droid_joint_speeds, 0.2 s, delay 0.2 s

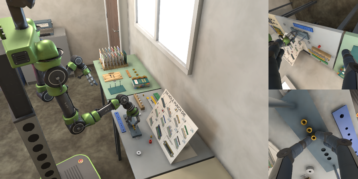R joints -2 0 100 -28 -71 -135, 519 -257 858, 0 -1 -100, -75 66 -1, 15, tips 0 -11 146, 12 12 146, -12 31 146. L joints 13 -10 134 11 -99 -111, 429 174 1020, 20 -70 -68, 45 69 -57, 126, tips 0 75 145, 12 -74 147, -12 -74 147. Torso joints 688. Base. Camera -64 -1184 1935, 45 69 -57, 83 -56 -2

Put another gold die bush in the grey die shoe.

[0.00, 0.01, 0.13, 0.02, -0.12, -0.07, 0.83, 0.000, -0.013, -0.002, 0.000, 0.017, 0.001, 0.000, 0.015, 0.000, 0.00, 0.00, 0.00, 0.00, 0.00, 0.00, 0.00, 0.000, 0.000, 0.000, 0.000, 0.000, 0.000, 0.000, 0.000, 0.000, 0.000, 0.000, 0.000, 0.00]
